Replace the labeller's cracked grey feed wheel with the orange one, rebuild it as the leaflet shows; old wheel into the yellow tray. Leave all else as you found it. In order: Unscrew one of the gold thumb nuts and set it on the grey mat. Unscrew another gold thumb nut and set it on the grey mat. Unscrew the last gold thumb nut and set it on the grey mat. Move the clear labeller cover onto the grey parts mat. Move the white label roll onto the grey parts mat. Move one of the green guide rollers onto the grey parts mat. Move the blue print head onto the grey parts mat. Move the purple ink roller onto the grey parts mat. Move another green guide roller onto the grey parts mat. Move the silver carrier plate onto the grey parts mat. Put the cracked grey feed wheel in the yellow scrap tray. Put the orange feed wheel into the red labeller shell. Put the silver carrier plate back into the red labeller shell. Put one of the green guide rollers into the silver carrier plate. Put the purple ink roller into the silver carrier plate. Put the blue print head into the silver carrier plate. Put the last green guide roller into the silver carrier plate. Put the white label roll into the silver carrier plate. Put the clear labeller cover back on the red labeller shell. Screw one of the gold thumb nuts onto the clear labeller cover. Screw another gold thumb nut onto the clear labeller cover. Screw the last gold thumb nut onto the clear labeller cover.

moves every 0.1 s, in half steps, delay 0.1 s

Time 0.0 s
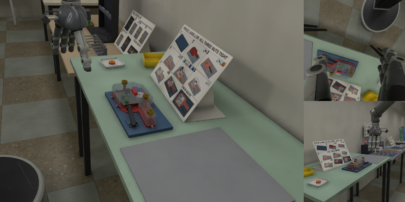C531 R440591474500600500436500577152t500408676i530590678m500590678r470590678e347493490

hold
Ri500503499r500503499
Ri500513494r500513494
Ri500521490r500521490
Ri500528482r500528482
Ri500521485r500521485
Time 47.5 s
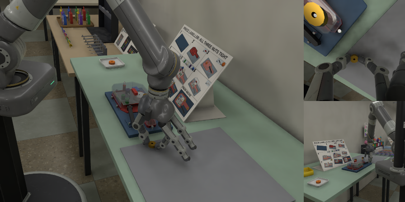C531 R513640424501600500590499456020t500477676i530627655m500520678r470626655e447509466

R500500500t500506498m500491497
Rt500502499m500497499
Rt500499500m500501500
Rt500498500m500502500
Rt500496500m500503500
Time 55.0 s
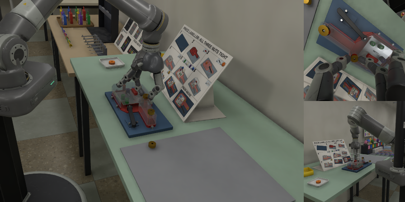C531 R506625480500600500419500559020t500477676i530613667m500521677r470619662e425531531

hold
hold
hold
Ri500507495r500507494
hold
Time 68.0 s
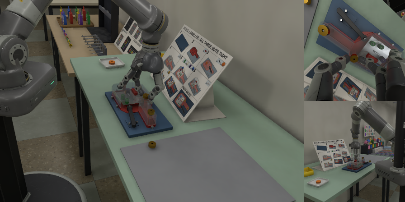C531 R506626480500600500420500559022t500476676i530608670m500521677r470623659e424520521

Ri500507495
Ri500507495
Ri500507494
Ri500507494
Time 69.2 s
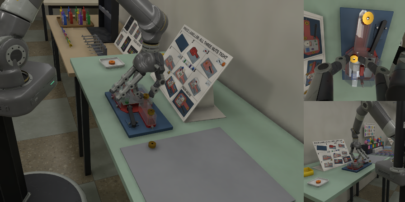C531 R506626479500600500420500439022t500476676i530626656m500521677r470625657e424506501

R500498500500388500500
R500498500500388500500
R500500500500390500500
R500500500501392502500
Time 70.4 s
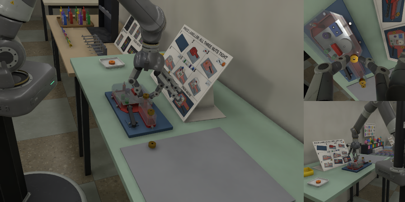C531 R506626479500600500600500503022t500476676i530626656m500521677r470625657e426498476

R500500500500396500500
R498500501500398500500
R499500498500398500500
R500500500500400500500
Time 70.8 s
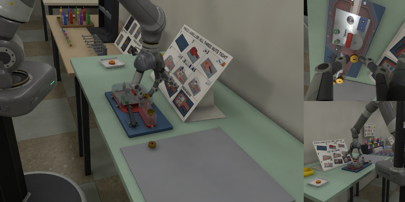C531 R506626480500600500566500575022t500476676i530626656m500521677r470625657e426498473

R500500500500402500500
R500500500500400500500
R500500500500400500500
R499500498498402501500
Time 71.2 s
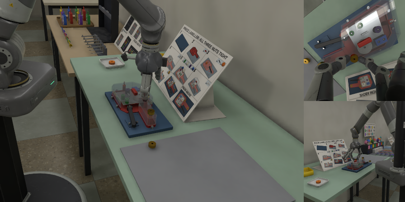C531 R506626480501600500495500600022t500476676i530626656m500521677r470625657e427498469

R499500498498402501500
R500500500500400500500
R500500500501400502500e502500489
R500500500501400502500
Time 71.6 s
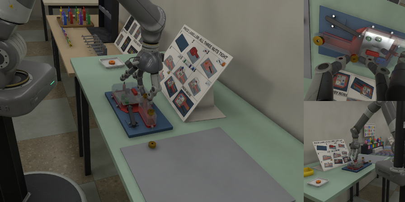C531 R506625479500600500426500567022t500476676i530626656m500521677r470625657e427498465

R500500500500402500500
R499500498500424500500
R500500500500464500500
hold
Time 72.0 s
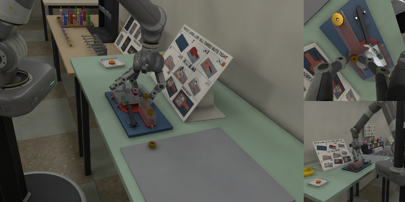C531 R506626479500600500402500519022t500476676i530626656m500521677r470625657e428498463

hold
Rm500497499r500501499
Rt500501500m500499500
Rt500499500m500501500r500501500
Rt500498500m500502500
Rt500496500m500504500
Rt500496500m500504500
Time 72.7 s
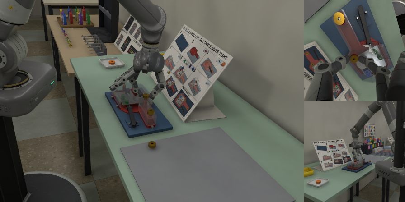C531 R506625479500600500402500520025t500475676i530626656m500522677r470625657e428498463

Rt500496500
Ri500499501m500503501
R500498500t500498500r500499500
R500490500
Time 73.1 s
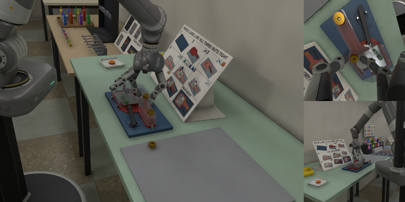C531 R506625480500600500402500520033t500470676i530626656m500527678r470625657e428498463

R500482500500508500500i500499501m500501500
R500482500500544500500
R500486500500580500500r500501500
R500492500500596500500
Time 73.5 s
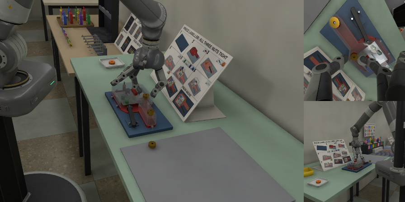C531 R506622480500600500414500550034t500470676i530625657m500528678r470625656e426497464

R500496500500598500500
R500500500500598500500
R500500500500600500500
R500500500500600500500e497500521
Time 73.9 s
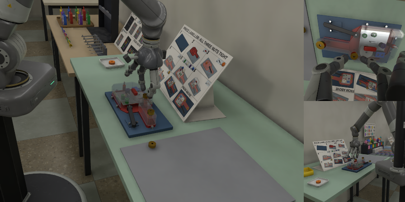C531 R506622480500600500474500597034t500470676i530625657m500528678r470625657e425497466

R499500498500598500500
R498500501500598500500
R500500500500598500500
R500500500500598500500
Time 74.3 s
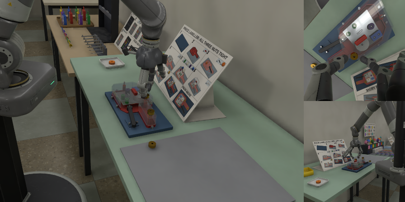C531 R506622479500600500549500587034t500470676i530625657m500528678r470625657e425497470

R500500500500598500500
R500500500500598500500
R500500500500598500500
R500500500500598500500
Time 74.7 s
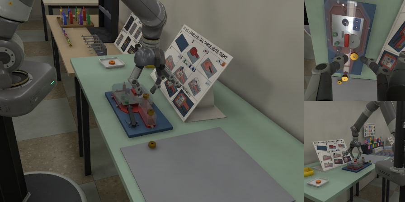C531 R506622480500600500596500529034t500470676i530625657m500528678r470625657e424497473

R499500498500600500500
R500500500500602500500
R498500501500602500500e496504527
R498500501500602500500
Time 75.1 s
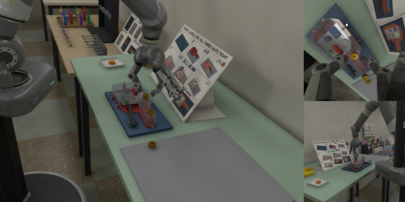C531 R506622479500600500588500452034t500470676i530625657m500528678r470625657e423498478

R498500501500604500500
R502500499500604500500
R502500499500602500500
R500500500500602500500
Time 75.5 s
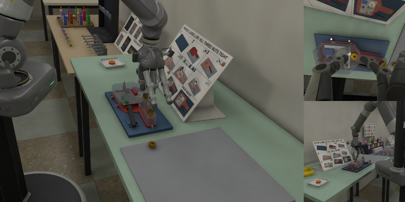C531 R506622479500600500525500403034t500470676i530625657m500528678r470625657e423499483

R498500501500604500500
R500500500498606501500
R500500500498608501500e496512541
R500500500499608498500
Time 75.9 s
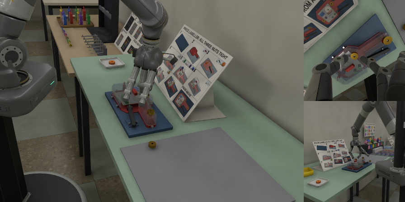C531 R506622479500600500445500416035t500470676i530625657m500528678r470625657e422500490

R500500500499608498500
R500500500500608500500
R500504500500608500500
R500512500500608500500
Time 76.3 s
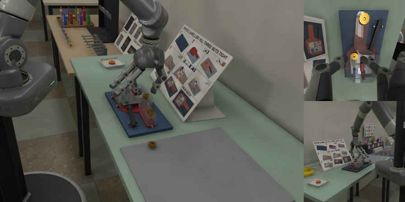C531 R506622479500600500401500486035t500470676i530625657m500528678r470625657e422504500

R500518500500594500500
R500516500500552500500
R500510500
R499504498500500500500
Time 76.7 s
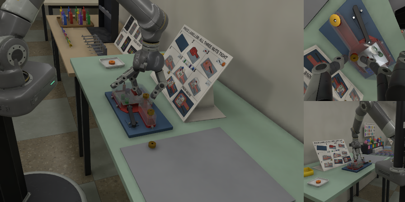C531 R506625480500600500405500530034t500470676i530625657m500527677r470625657e423509507

hold
Rm500502501
R500500500
Rt500505500m500497501
R500502500m500496500
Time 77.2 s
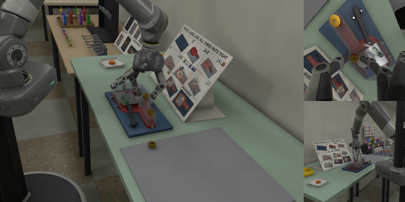C531 R506625479500600500405500530033t500470676i530625657m500527678r470625657e423509507

R498504501t500505500m500495500
Rt500505500m500495500
R499500498t500505500m500495500
Rt500503499i500499501m500497499r500499501
Rt500505498i500497503m500493497r500496503
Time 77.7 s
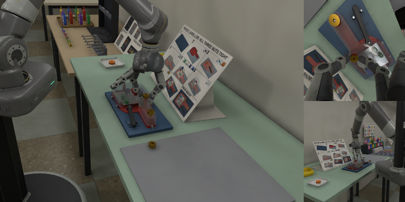C531 R506625479500600500405500530022t500476676i530625657m500521678r470625657e423509507

Rt500508497i500492506m500488495r500492507
Ri500491508r500492507
Rt500509497i500492506m500488496r500492506
Ri500492506r500492506
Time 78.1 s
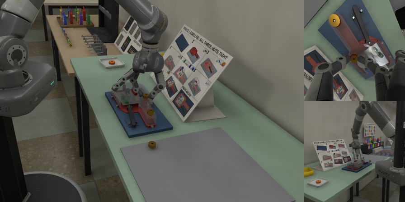C531 R505626479500600500405500530020t500476676i530616664m500520677r470617664e423509507

Ri500492506r500492505
Ri500492505r500492505
Ri500492505r500492505
Ri500495503r500492505
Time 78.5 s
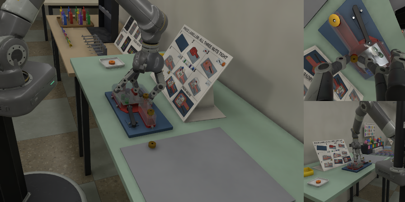C531 R505626479500600500405500530020t500477676i530606671m500520677r470607670e423509508

Ri500494503r500492504
hold
hold
Ri500506497r500506497
Ri500506497r500506497
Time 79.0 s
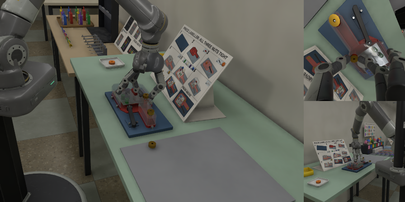C531 R505626479500600500405500530020t500477676i530600674m500520677r470599674e423509508

Ri500506497r500506497
Ri500506496r500506496
Ri500506496r500506496
Ri500506496r500506496
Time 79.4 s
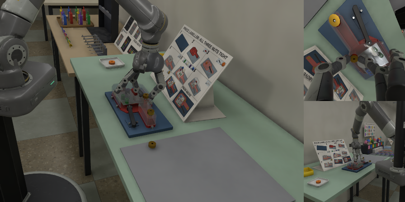C531 R505626479500600500405500530020t500477676i530609670m500520677r470607670e423509508

Ri500506496r500506496
Ri500506496r500506496
hold
hold
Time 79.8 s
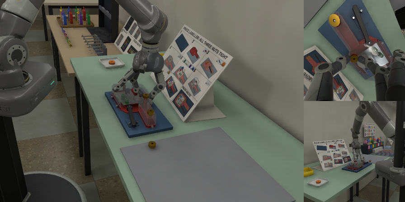C531 R505626479500600500405500530020t500477676i530616664m500520677r470614666e423509508

R499498498500452500500i500507493r500512490
R499498498500406500500
R499498498500392500500
R500498500500390500500i500507494
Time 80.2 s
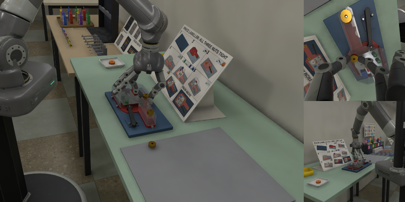C531 R505626479500600500401500484020t500477676i530619662m500520677r470624657e423505499

R500498500500390500500
R500498500500392500500i500507494
R500498500500392500500
R500498500500392500500
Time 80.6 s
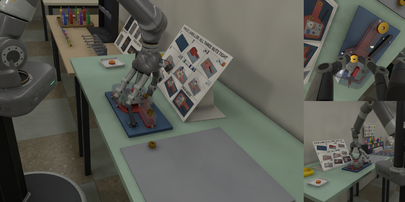C531 R505626479500600499448500415020t500477676i530625657m500520677r470626656e424501489

R500498500501394502500
R500498500501396502500
R500498500500398500500
R499498498502398499500
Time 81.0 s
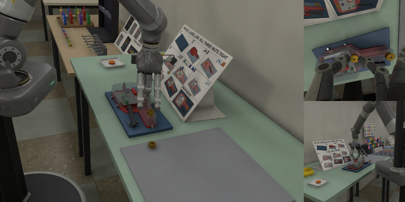C531 R506625479500600500528500404020t500477676i530625657m500520678r470626655e425499482

R499498498501396502500
R500500500500396500500
R500500500500398500500
R500498500500398500500
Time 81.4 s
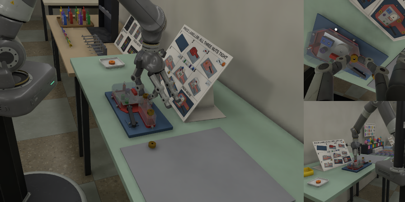C531 R506625479500600500589499454020t500477676i530625657m500520678r470626655e426498476

R500498500501396502500
R500498500501396502500e503498486
R500500500500396500500
R498500501500396500500
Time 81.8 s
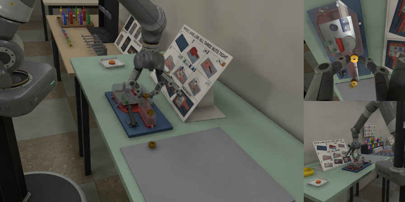C531 R506625479500600500595500532020t500477676i530625657m500520678r470626655e426498473

R500498500500398500500
R500500500500400500500
R497500499501402502500
R497500499501402502500
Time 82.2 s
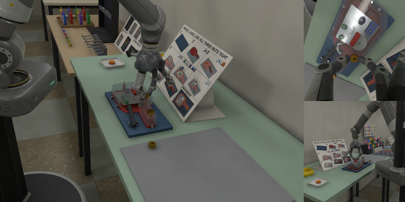C531 R506625479501600500543500590020t500477676i530625657m500520678r470626655e427497468

R500500500500402500500
R498498501500402500500
R498500501500402500500
R499500498500402500500e502500492
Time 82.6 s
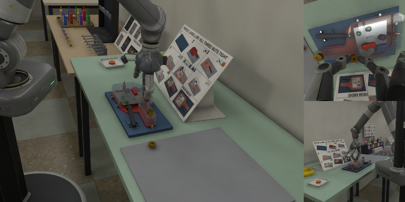C531 R506625479500600500468500595020t500477676i530625657m500520678r470626655e427497465

R499500498500400500500
R500500500500400500500
R499500498500402500500
R500498500500422500500
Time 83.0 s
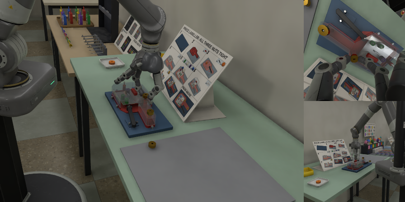C531 R505625479500600500410500545020t500477676i530625657m500520678r470626655e428497462

R500494500500462500500
R500490500
R500488500
R500490500
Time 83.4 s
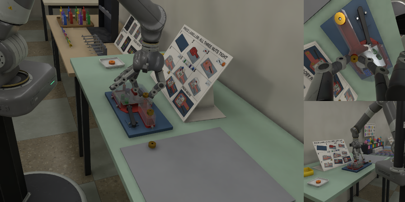C531 R505624479500600500402500519020t500477676i530625657m500520678r470626655e427497461

hold
hold
hold
R500492500500508500500
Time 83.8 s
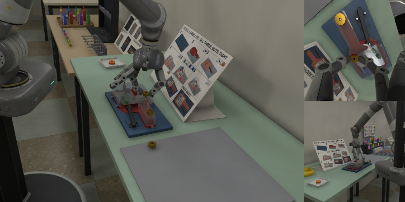C531 R505623479500600500402500520020t500477676i530625657m500520678r470626655e427497461

R501484497500520500500
R501480490500548500500
R499482484500578500500
R498488475500594500500
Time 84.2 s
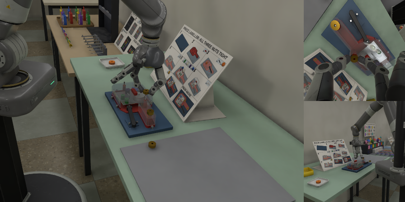C531 R505619477500600500416500554020t500477676i530625657m500520678r470626655e424496461

R500494467498602501500
R500498460498606501500
R498500453500606500500
R498498442500604500500
